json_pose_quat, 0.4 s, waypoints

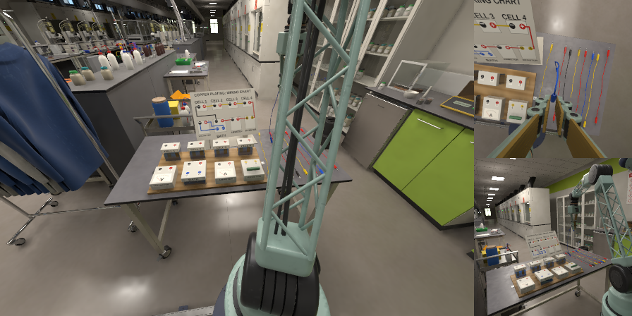R 349 -696 397, 0 -1 -100, -71 -70 0, 12. Base. Camera 31 141 645, 46 -62 -63, -80 -60 0
{"arm": {"position": [0.349, -0.696, 0.397], "rotation": [0.002, 0.922, -0.387, 0.001], "gripper": 0.012}, "base": [0.000, 0.000, 0.000]}

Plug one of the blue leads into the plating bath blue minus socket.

{"arm": {"position": [0.349, -0.696, 0.415], "gripper": 0.000}}
